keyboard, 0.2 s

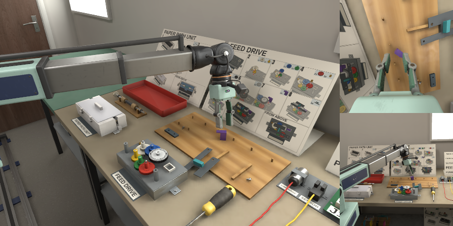R 169 445 695, 7 94 -32, -88 -9 -47, 32. Base. Camera 512, -2 50 87, 100 4 0

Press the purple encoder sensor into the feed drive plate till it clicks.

> a1 s1 i2 q16 l1
